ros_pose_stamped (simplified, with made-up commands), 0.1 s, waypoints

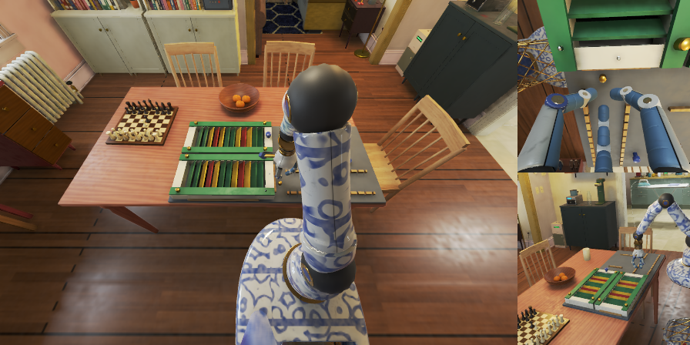R 440 47 110, 0 0 -100, 85 -53 0, 23, tips 0 -20 146, 17 10 146, -17 10 146. Base. Head 0 57. Camera 9 151 783, 54 0 -84, 0 -100 0
pose: {position: {x: 0.4395, y: 0.0474, z: 0.1100}, orientation: {x: 0.876, y: 0.483, z: -0.002, w: 0.000}}
gripper: {position: 0.0229}
thumb: {thumb_x: 0.0000, thumb_y: -0.0197, thumb_z: 0.1463}
index: {index_x: 0.0168, index_y: 0.0096, index_z: 0.1462}
middle: {middle_x: -0.0168, middle_y: 0.0095, middle_z: 0.1464}
base: {forward: 0.0000, left: 0.0000, turn_left: 0.000}
head: {pan: -0.001, tilt: 1.001}

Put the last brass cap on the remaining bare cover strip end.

pose: {position: {x: 0.4374, y: 0.0485, z: 0.0769}, orientation: {x: 0.872, y: 0.490, z: 0.000, w: -0.002}}
gripper: {position: 0.0236}
index: {index_x: 0.0168, index_y: 0.0098, index_z: 0.1460}
middle: {middle_x: -0.0178, middle_y: 0.0098, middle_z: 0.1462}
base: {forward: -0.0004, left: -0.0002, turn_left: 0.000}
head: {pan: 0.002, tilt: 0.988}
